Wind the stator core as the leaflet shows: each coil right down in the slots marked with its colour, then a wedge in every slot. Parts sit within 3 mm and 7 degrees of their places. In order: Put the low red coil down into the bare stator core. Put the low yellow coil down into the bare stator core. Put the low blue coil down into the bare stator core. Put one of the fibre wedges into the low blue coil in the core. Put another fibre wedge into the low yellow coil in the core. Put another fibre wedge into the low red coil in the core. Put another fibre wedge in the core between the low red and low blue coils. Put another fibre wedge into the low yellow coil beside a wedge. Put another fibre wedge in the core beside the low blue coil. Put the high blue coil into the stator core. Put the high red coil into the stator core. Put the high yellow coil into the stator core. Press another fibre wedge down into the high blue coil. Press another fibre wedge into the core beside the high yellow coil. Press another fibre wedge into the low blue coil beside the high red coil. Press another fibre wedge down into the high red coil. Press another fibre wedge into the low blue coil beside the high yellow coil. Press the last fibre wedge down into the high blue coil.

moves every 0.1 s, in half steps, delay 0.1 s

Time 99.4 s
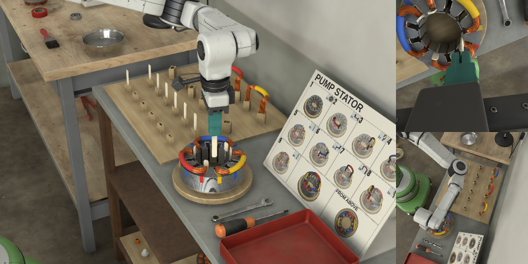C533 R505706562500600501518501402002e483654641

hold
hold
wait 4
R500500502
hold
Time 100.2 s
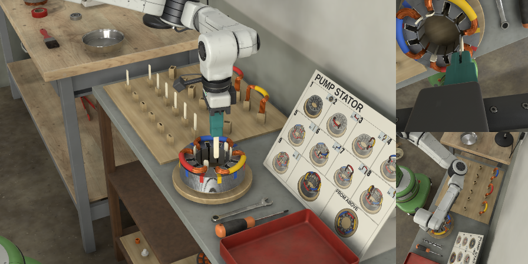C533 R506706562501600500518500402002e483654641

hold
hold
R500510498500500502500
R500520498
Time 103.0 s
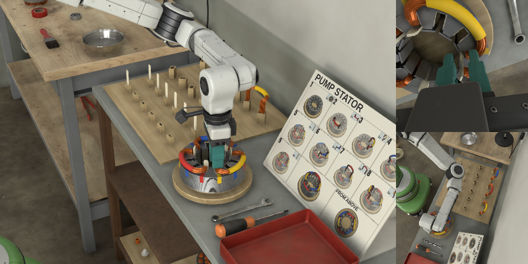C533 R506728562500600500518501402021e478664640

R497468503
R489454521500502500500
R472454552500504500500
R457466587500510500500e475492593
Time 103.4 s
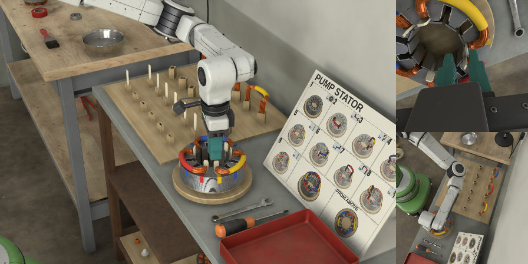C533 R504722565500600500517500401021e479663642

R443484611500516500500e458496615
R435498623500524500500e443500621
R434506625500532502500e432498624
R434506625500540502500e422486620
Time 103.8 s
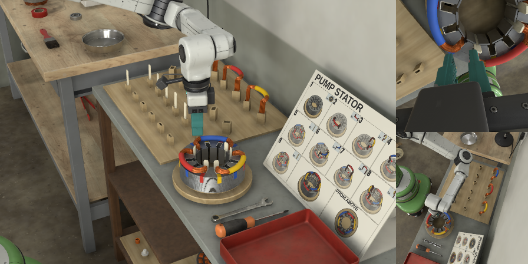C533 R492719588501600500503500400021e470662664

R434506627500542502500e414476618
R433506628502544501500e404468614
R433506628502544501500e394462606
R434504625500544502500e385450600
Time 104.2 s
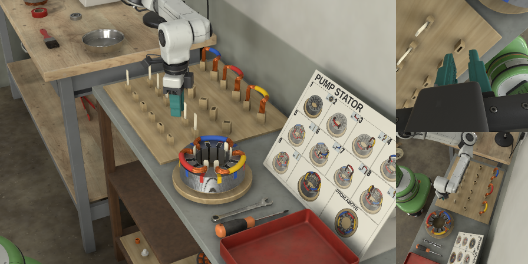C533 R478720615501600500473500404021e452658689

R434506627500544502500e376442590
R434506627500544502500e369436578
R434506625500544500500e363428564
R434504625500542500500e360426549
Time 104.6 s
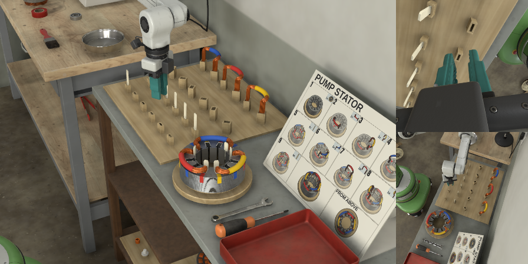C533 R465721641500600500444500417021e426646708

R434504625500542502500e343452532
R434504625500542502500e327488509
R434506625500542500500e322510488
R435506623502538500500e335516473
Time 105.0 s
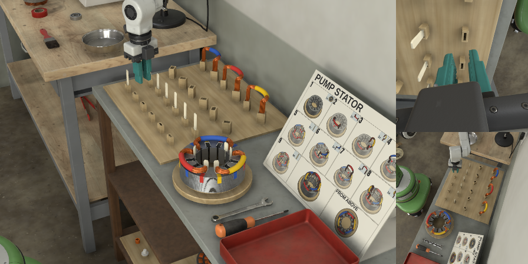C533 R451722668500600500422500438021e393637715

R437506622502530500500e361510464
R445504604500522500500e394506464
R459502576500516500500e434498475
R478502545
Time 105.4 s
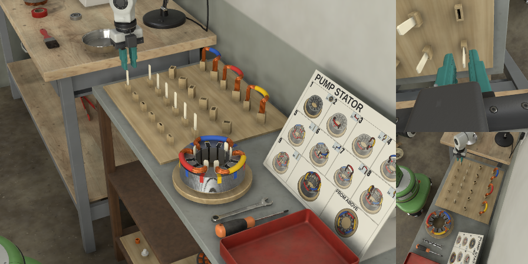C533 R438723691500600500411500454021e363639709

R490500519502504500500
hold
hold
hold
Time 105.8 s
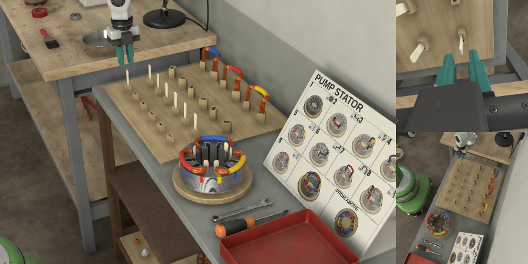C533 R436724695501600500410501457021e359638707

R500500500
hold
R500508500
R500520498
R501530498
R502534500
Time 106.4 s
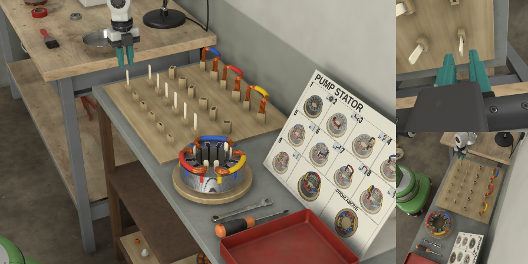C533 R436726695501600500410501457021e359639707

R500526500
R498512500
R500502500
R500500500
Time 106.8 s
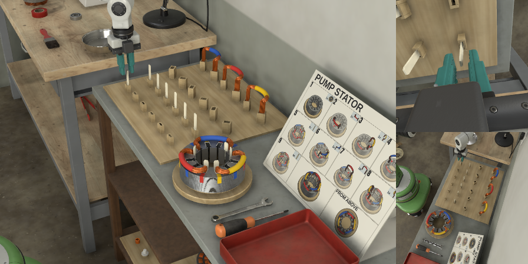C533 R436731695501600500410501457021e360642706

hold
R500500500500500502479
hold
R500498500
hold
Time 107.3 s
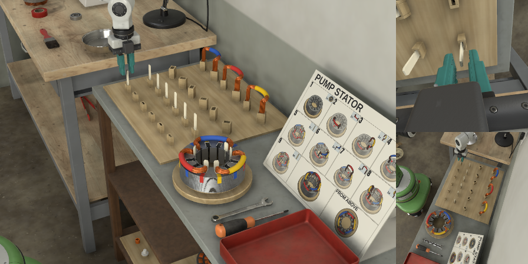C533 R436731695500600501410500457021e360643707

hold
hold
hold
hold
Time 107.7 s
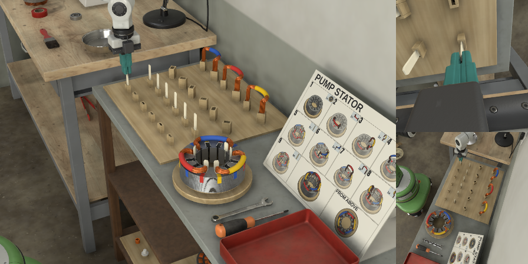C533 R436731695500600501410500457003e360642707

R500496500
R500480500
R500456500
R500428498
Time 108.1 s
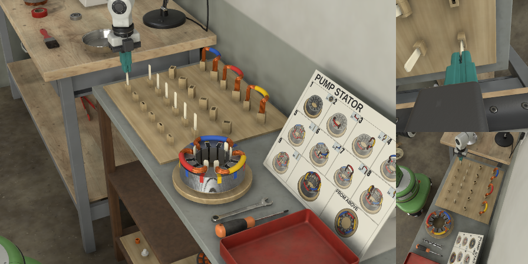C533 R436728695500600501410500457002e360641707

R502412493e485468499
R513416470498504500500e500488502
R529432443498510500500e526502512
R547452414500520500500e565518523
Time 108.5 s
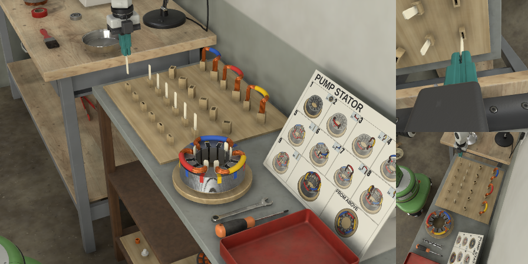C533 R438711691500600500409500459002e358635707

R556468394500528500500e600518531
R562484382500536500500
R563492379500542500500
R563496379498546500500
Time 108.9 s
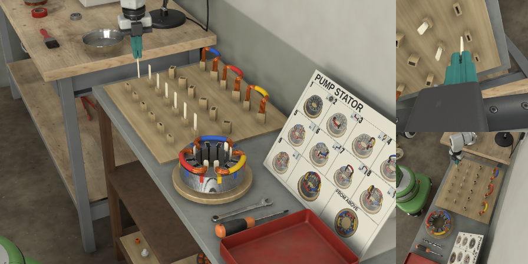C533 R450705669500600501402500480002e378638713

R564500381498546500500
R564500381500548500500
R564500381500548500500
R564500381500546498500
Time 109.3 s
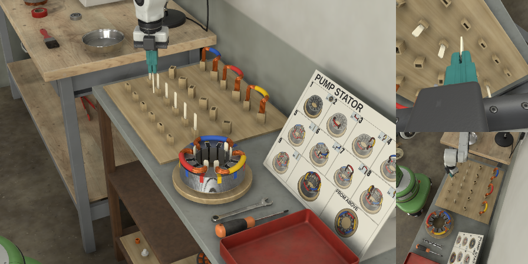C533 R464705644500600501401500514002e413644713

R561502380500546498500
R561502380500548500500e647502421
R563500380500548500500e635498411
R564500381498546499500e618494403
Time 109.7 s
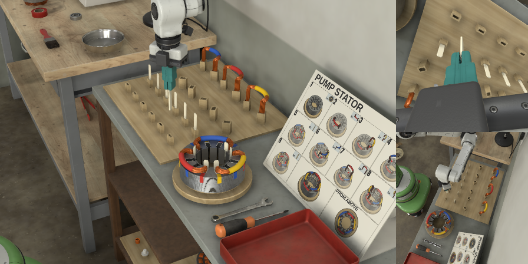C533 R477706619500600501412499547002e446646699

R564500381498544499500e603498399
R563500386500538498500e590498396
R558500393500530500500e576496397
R544500417500520500500
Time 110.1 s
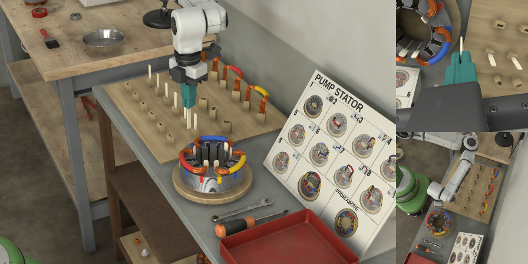C533 R490706594500600501429499571002e469645677

R529500443500512498500
R516500473
R506498492498502499500
hold
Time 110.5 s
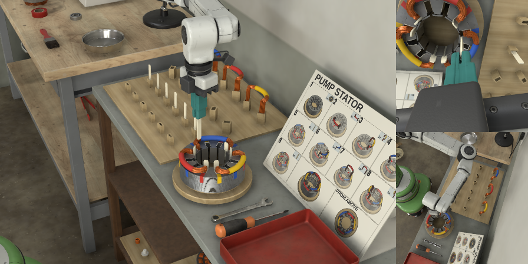C533 R495706584500600501435500576002e478645664

R500500500500500500500
R500500500
hold
R500504502
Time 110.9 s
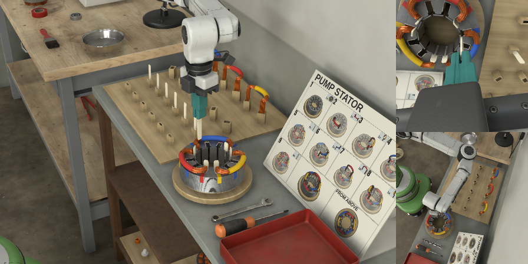C533 R496706584500600500435500576002e478645664

R500516502498500500500
R500526502
R500532500
R498530500
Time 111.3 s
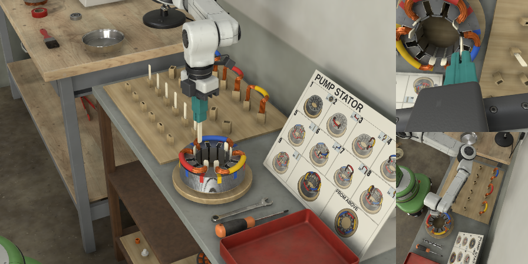C533 R496710584500600500435500576002e477647665

R498524500
R500516500
R503514497
R503514497
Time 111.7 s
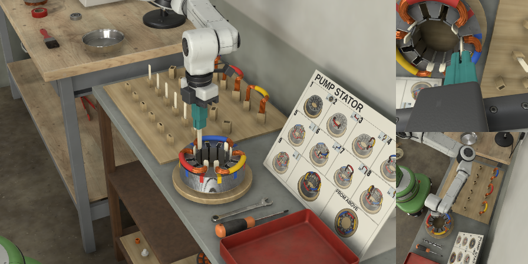C533 R496714584500600500435500576002e476650664

R501514498
R500526500
R499548502e494520499
R497556503e491524498
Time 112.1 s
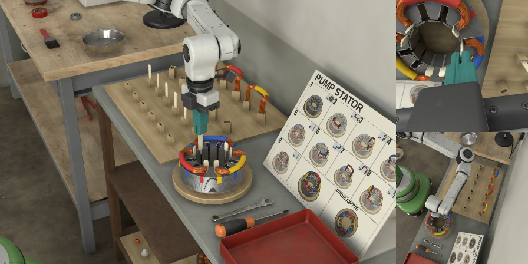C533 R496719584500600500435500576002e475652664

R499548502e493520498
R500530500e495514497
R500514500
hold
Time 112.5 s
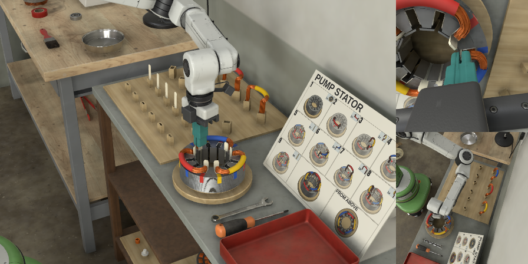C533 R496728584500600500435500576002e474656663

hold
R500500500
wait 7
R500500500500500500526
hold
hold
hold
hold
hold
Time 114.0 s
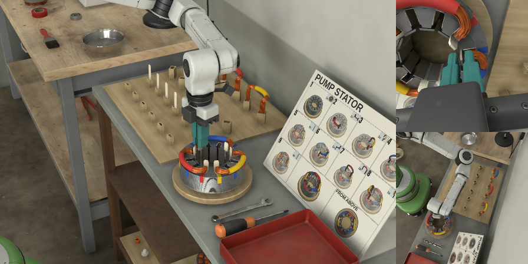C533 R496728584500600500435500576014e474656663

hold
hold
R500494500
R500478502
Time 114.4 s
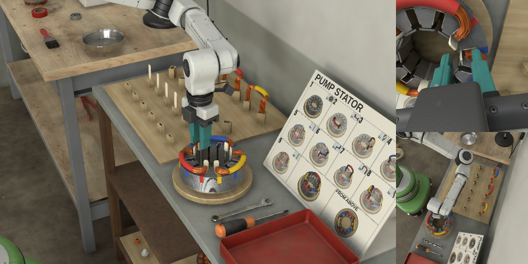C533 R496728584500600500435500576028e474656663

R500462510
R503454538500498500500
R507458572500494500500
R512472606500486500500
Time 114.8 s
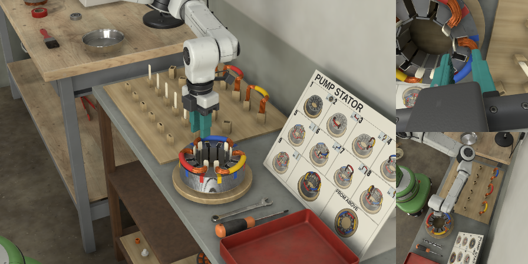C533 R496720590500600499435501576028e473653667

R514488624500478500500e436482594
R514498634500470500500e428484592
R514502634500464500500
R514502634500460500500
